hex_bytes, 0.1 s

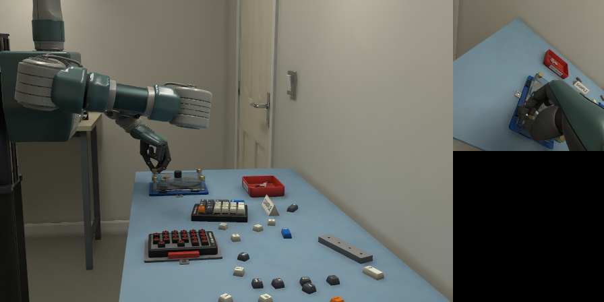R -213 341 1432, 0 100 1, 100 0 9, 1, tips 17 42 122, 23 54 124, 6 61 125, -10 41 57, -22 41 52. Base. Camera 1246, 0 20 98, 100 -1 0

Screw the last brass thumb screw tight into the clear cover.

7E47FC7FF7FE812790CAC7FC7ED8037FC8117F77FC816800800800800802809815800800800
